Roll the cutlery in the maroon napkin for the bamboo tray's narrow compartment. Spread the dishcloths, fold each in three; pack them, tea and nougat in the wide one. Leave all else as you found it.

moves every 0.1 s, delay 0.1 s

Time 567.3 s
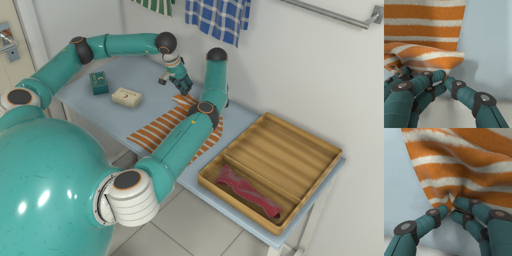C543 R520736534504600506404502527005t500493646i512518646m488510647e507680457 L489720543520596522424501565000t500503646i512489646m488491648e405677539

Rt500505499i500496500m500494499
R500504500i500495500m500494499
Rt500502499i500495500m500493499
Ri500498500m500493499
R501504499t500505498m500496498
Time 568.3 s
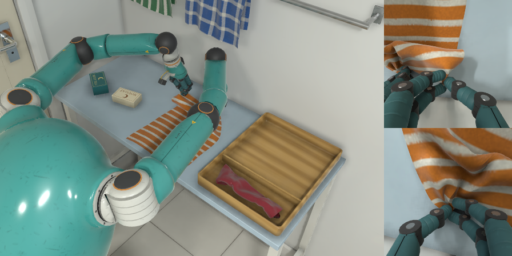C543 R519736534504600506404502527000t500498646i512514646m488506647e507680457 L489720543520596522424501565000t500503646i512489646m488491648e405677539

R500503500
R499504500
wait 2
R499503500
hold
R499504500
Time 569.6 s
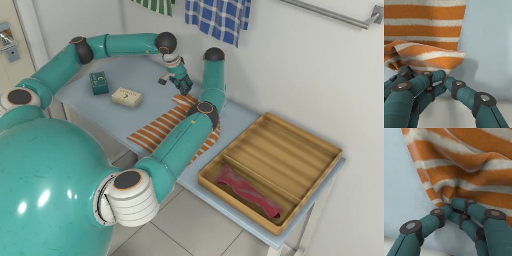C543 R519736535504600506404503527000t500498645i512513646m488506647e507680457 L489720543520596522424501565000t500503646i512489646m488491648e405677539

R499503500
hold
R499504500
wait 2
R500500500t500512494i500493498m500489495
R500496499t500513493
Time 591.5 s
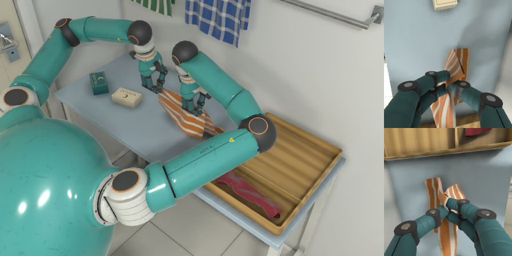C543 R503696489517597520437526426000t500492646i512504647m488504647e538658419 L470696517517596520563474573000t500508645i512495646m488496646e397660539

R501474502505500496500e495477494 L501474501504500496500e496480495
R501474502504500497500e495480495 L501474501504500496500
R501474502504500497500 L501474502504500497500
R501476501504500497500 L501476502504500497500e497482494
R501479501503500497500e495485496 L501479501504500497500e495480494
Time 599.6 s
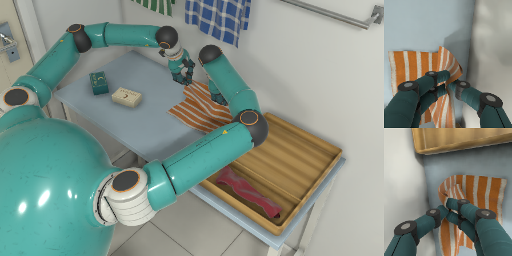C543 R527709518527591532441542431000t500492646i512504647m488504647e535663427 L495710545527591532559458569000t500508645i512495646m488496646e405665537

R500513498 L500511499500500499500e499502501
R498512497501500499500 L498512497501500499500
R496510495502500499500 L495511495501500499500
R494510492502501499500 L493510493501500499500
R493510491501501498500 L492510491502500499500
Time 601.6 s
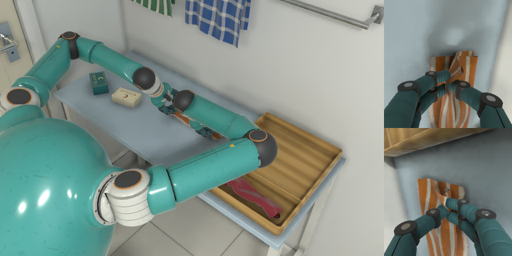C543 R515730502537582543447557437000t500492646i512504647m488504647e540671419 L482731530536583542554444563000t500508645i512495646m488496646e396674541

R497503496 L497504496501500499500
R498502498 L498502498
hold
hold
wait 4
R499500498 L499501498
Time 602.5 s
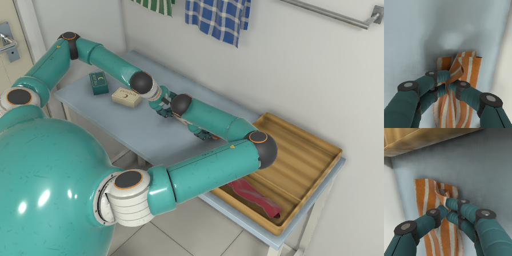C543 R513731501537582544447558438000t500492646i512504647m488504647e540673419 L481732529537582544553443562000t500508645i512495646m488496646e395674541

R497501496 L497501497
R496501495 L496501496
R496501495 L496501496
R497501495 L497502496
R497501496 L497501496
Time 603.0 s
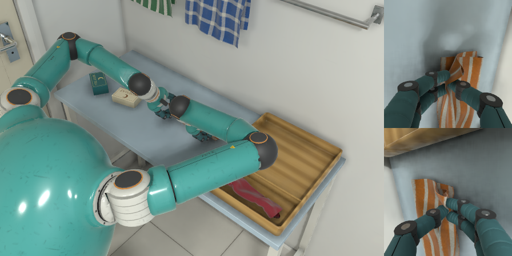C543 R512732499537582544447558438000t500492646i512504647m488504647e541673418 L479732527537582544553442562000t500508645i512495646m488496646e395675541

R498501497
L499500500
hold
hold
hold
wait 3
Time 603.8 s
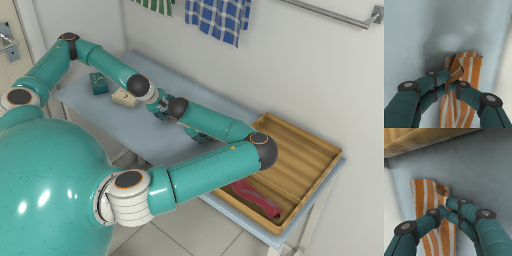C543 R511732498537582544447558438000t500492646i512504647m488504647e541673418 L478733526537582544553443562000t500508645i512495646m488496646e395675541

R498498498499501501500 L497498497500501501500m500512495
R495496495498501501500t500510494i500493496m500493496 L495496494499501502500t500491495i500506497m500506496
R492494492497500502500t500497498i500507499m500507499 L493495492497500503500t500504499i500493500m500493499
R492495491495500504500t500485500i500518500m500518500 L492495490496500503500t500515500i500483501m500482500
R494495493494500505500t500482500i500520500m500520500e499492500 L493494492495500504500t500518501i500481501m500481501
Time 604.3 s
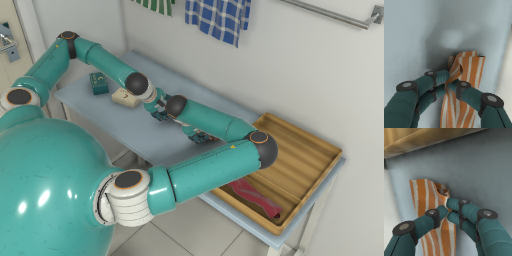C543 R509730495535584541445554436000t500491644i512507646m488507646e541672418 L476731523535584541555446564000t500509644i512493645m488493645e395674541

R496494496495500505500t500485501e499492500 L496494495494500505500i500485501
R498493498495500504500t500493500i500507500m500507500e499492499 L499493498494500505500i500493500e502491499
R500493499494500505500t500498500 L500493499495500505500t500502500
R500492501494500505500 L500493501495500505500
R501494501495500505500 L500494501494500505500
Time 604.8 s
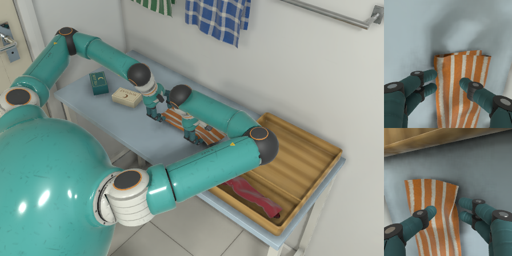C543 R507727493527591531440541431033t500474645i512524646m488525646e540668418 L474728521527591532559458568033t500526646i512476647m488475647e395670541

R501493502495500505500 L502492502494500504500
R502492502495500505500 L502492502495500504500
R502493503495500504500 L502493502495500505500
R502494503496500503500 L503494503495500504500
R502495503497500503500 L503495503497500503500
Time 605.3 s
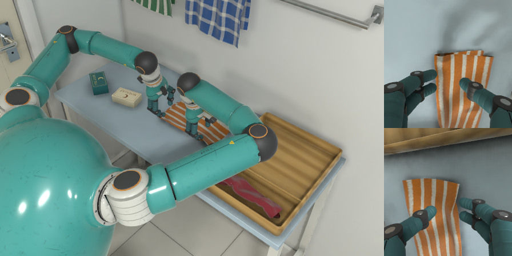C543 R508724494519596522438529428033t500474645i512524647m488525646e540666419 L475724522519596522563471572034t500526646i512475647m488475647e396668541

R502496502497500502500 L502496502498500502500
R501498501
hold
hold
hold
R501500502499500502500i500501500 L501501501499500501500i500499500
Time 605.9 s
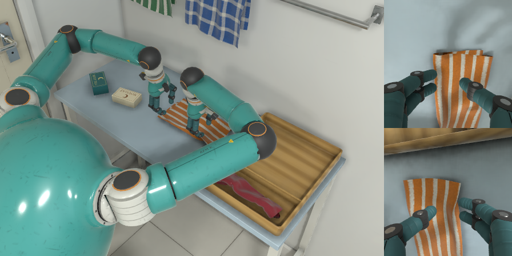C543 R508722495517597519437526427033t500474645i512524647m488525646e539666420 L475723523517597520563474573034t500526646i512476647m488475647e397667540

R503501504498500503500 L503501503497500502500
R505503505497500503500 L504502504496500503500
R505504506495500504500 L505504504495500504500
R505506506495500505500 L505507505495499504500
R505508506495499505500 L504508505495499504500
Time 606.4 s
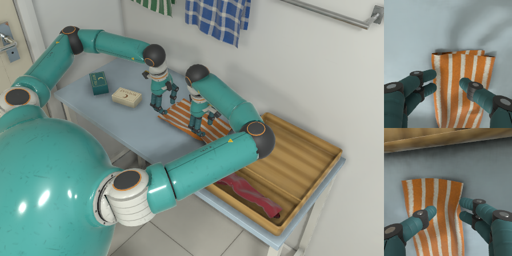C543 R510723497512598514436518426034t500474645i512525647m488525646e538667422 L477724524512598514564481574034t500526646i512475647m488475647e399668540

R505509505495499504500 L503509504495500505500
R504509504495500504500 L503510503495500505500
R503511504496500504500 L503512503495500504500
R503513503496500504500 L503513503496500503500
R502514502497500503500 L502514503497500502500
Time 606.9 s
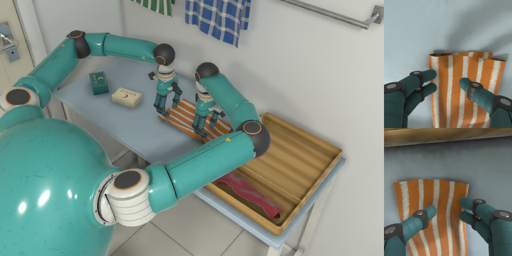C543 R512728499503600505435506424034t500474645i512525647m488525646e537671426 L479729526503600504565495576034t500526646i512475647m488475647e404672539

R501514501498500502500 L502514502498500502500
R501512501 L501512501
R500508500 L500508500
R500504500
L500501500
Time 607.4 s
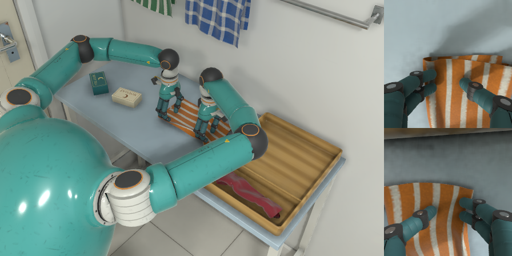C543 R513735500500600501435501424034t500474645i512525646m488525646e536674428 L479736527500600501565499576034t500526646i512475647m488475647e406676538

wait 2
Rt500504500i500496500m500496500 Lt500496500i500504500m500505500
R500501500i500495500m500495500 L500501500t500495500i500505500m500506500
R500502500t500504500 L500502500t500495500
R500504500t500504500i500495500m500495500 L500503500t500495500i500505500m500506500
R500504500t500504500i500495500m500495500 Lt500495500i500505500m500506500
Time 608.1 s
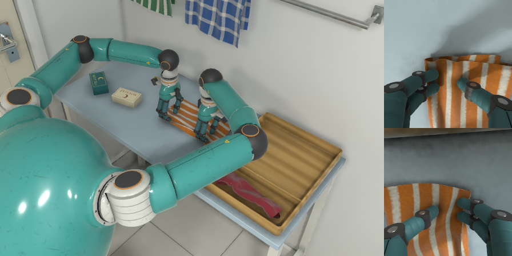C543 R513735500500600501435501424026t500478645i512521646m488521646e536675428 L479736527500600501565499576026t500522646i512478646m488480647e406676538

R500504500t500504500 L500504500t500495500i500505500m500506500
Rt500504500i500496500m500495500 Lt500495500i500505500m500506500
Rt500504500i500496500m500496500 Lt500495500i500505500m500506500
Rt500504500m500496500 Lt500494500i500505500m500507499
Rt500504500i500496500m500496500 Lt500499499i500505500m500507499
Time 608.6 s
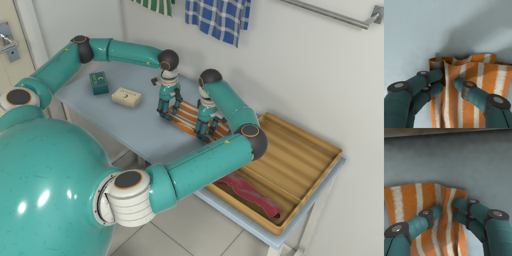C543 R512736500500600501435501424015t500483645i512516646m488515646e536675428 L479736527501600501565499576014t500517646i512484647m488487647e406676538

Rt500505500i500496501m500496500 L499504500i500505500m500506500
Rt500505500m500495500 Lt500501500i500505500m500505500
Rt500505500i500496500m500495500 Li500505500m500506500
Rt500506500i500495500m500495500 Li500506500m500507499
Rt500501499i500495500m500494500 Li500506500
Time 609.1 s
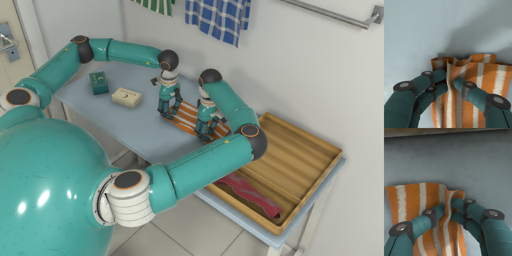C543 R512735500500600501435501424009t500486646i512512647m488512647e536675428 L479736526501600501565499576009t500517646i512490647m488493647e406676538

R501504500i500494500m500499499 Li500506500m500503499
Ri500494500 Lt500499499i500507499
Ri500493499 L500504502t500497499i500503499m500504499
Ri500498499m500499499 Lt500493498i500505498m500506498
Rt500505498i500497498m500496499 L500503501t500490496i500506496m500509496
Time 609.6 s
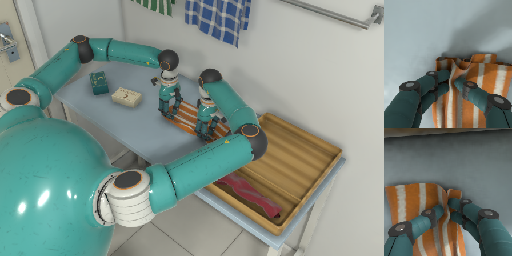C543 R512735500500600501435501424006t500485646i512507647m488511647e536675428 L479736526501600501565499576007t500519646i512495648m488495648e406676538

Rt500509497i500495497m500494498 Lt500489496i500507496
Rt500509497m500493498 L500504501i500506497m500508496
Rt500509497i500494498
Rt500507497
hold
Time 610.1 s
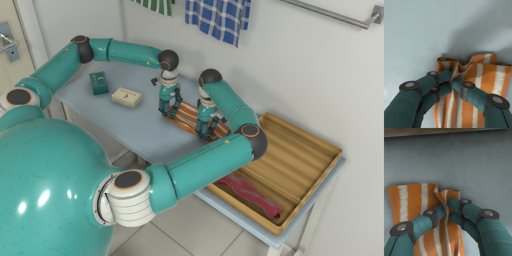C543 R512736500500600501435501424001t500489645i512506646m488508646e536675428 L479736526501600501565499576000t500514645i512497645m488499646e406676538

R501504500 L500504501
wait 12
R501498501t500511495i500491496m500493497 L500498501t500489496i500507497m500508496
R501491501500501499500t500513494i500489495m500491496 L500491502t500486494i500509496m500510495
R501483501500501498500m500491496 L501483503500500499500
R502476502501500498500 L502476503501500498500
R503474504502500498500 L503474504502500498500
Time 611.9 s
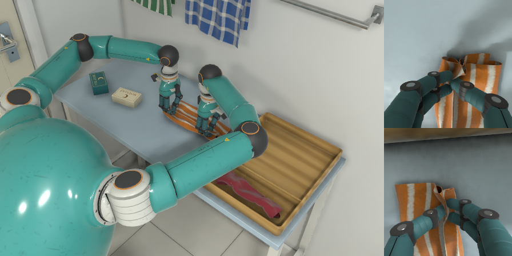C543 R513730500502600501435502424000t500489645i512506646m488506645e536673428 L480731527502600501565498576000t500512644i512499645m488500645e405674538

R505475505503500497500t500513494 L504475505503500498500
R505475506503500497500 L505475506503500497500
R504475505503500497500 L505475506504500497500
R503475504503500497500 L504475505504500497500
R503475503504500497500 L503475503503500497500
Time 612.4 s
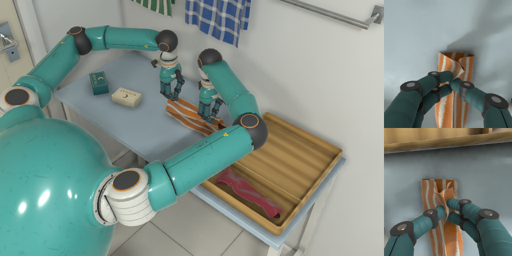C543 R515716503507599507435510425000t500489645i512506646m488506645e535666428 L482717530507600507565490576000t500512644i512499645m488500645e405667538

R502475502504500497500 L502475503503500498500
R502474502503500497500 L502474502504500498500
R502476502502500498500 L502476502503500497500
R501479502503500498500 L501479502503500497500
R500485501502500498500 L500485501
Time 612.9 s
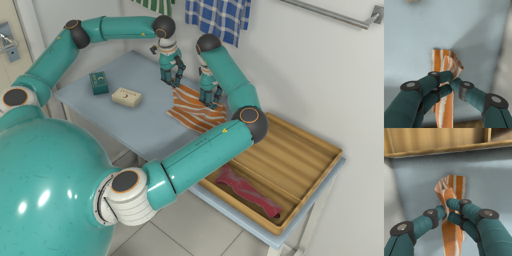C543 R516702505512598513436518425000t500489645i512506646m488506645e534659427 L484703532512598513564482575000t500512644i512499645m488500645e405661537

R500489500501500498500 L500489500501500499500
R500494500501500499500 L501494500
hold
hold
hold
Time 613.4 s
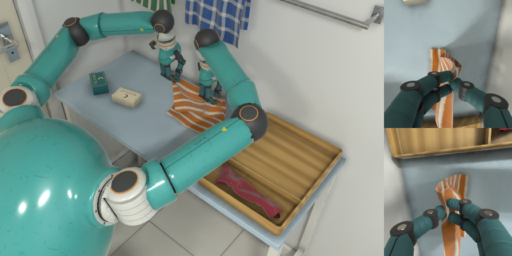C543 R516698505514598515436521426000t500489645i512506646m488506645e534657426 L484699532513598515563480575000t500512644i512499645m488500645e405658536

hold
hold
hold
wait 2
R502494502501500500500 L501494501502500499500
R503488504502500499500 L503488504503500498500
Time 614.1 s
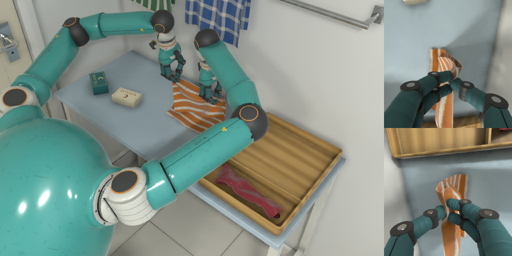C543 R516698505514598515436521426000t500489645i512506646m488506645e534657426 L484699532513598515563480575000t500512644i512499645m488500645e405658536

R505488506503500497500 L506487506504500497500
R508492509504500496500 L509491509504500497500
R511500512504500497500 L511499512505500497500
R512507514505500496500 L512507514505500496500
R512512514504500496500 L512511515504500496500
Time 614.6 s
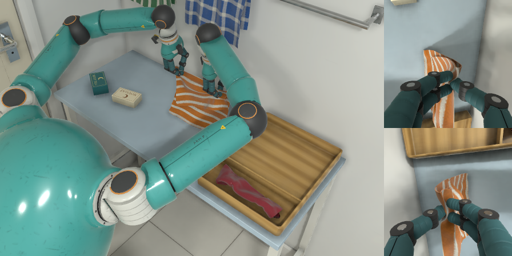C543 R520694509518596521437528427000t500489645i512506646m488506645e533655427 L488694536518596522562472573000t500512644i512499645m488500645e406656535

R511513513503500497500 L511512514503500497500
R511513512503500498500 L511514512503500498500
R510514512503500498500e500505502 L510514512503500498500
R510515512503500498500 L510515512503500497500
R510516511502500498500 L509516512
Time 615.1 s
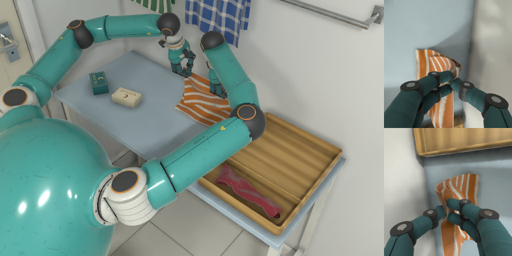C543 R527701516523593527439536429000t500489645i512506646m488506645e533659429 L494701544523593528561464571000t500512644i512499645m488500645e408660535

R509517510502500498500 L509517511502500498500
R509517510503500498500 L509517510503500498500
R508518509503500498500 L508517510503500498500
R508518509502500498500 L508517509502500498500e502506500
R507518508 L507518509
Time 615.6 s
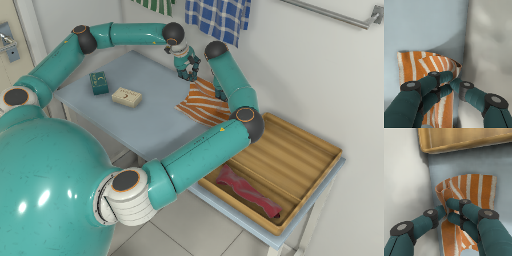C543 R532710522527591531440541431000t500489645i512506646m488506645e533664431 L499710550526591532559459569000t500512644i512499645m488500645e410665536

R507518508 L507518508
R506519507 L506520507
R504520505 L504520505
R502518502 L502518503
R500517500 L501516501
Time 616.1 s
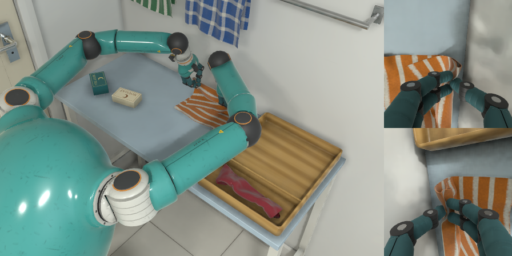C543 R535720527527591532441542431000t500489645i512506646m488506645e532670434 L503721554527591532559458569000t500512644i512499645m488500645e412670535

R500513500 L500514500
R500509500 L500510500
R500505500 L500504500
hold
hold
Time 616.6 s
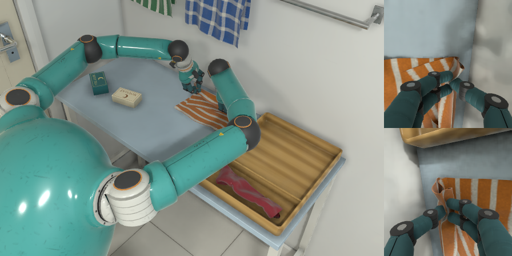C543 R535727527527591532441542431000t500489645i512506646m488506645e532673434 L503727554527591533559457569000t500512644i512499645m488500645e412673535

L499500500
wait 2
Rm500492497 Lt500489495
Rt500507496i500496497m500498498 Lt500494497i500501499m500502498
Rt500496499i500508500m500508501 Lt500504500i500488501m500488500
Rt500488501i500516501m500516502 Lt500511501i500480502m500479501
Rt500487501i500517501m500516502 Lt500513502i500480502m500478502
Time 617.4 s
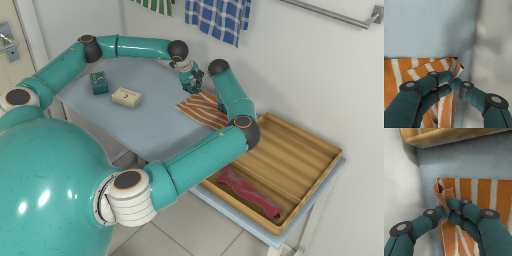C543 R535727527527591532441542431002t500489644i512507645m488508645e532673434 L503727554527591533559457569000t500512644i512497645m488498645e412673535

Ri500511501 Lt500509501i500487501m500486501
Rm500504500 Lt500503501
Rt500499500i500501500
hold
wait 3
R499492498 L499492498499500501500
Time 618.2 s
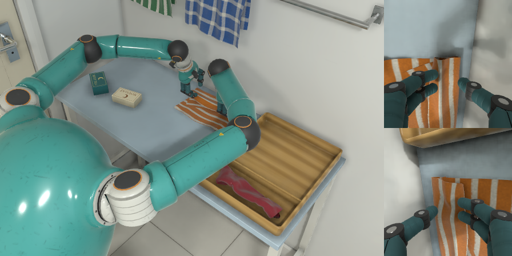C543 R535727527527591532441542431029t500476645i512522647m488522647e532673434 L503727554527591533559457569029t500524646i512477647m488477646e412673535

R497484495498499502500 L497484495497500502500
R494478492496499504500 L495478492495500504500
R491478490493500505500 L491478489493500505500
R486484485492500507500 L486487484492500507500
R481495480490500508500 L482496480491500508500
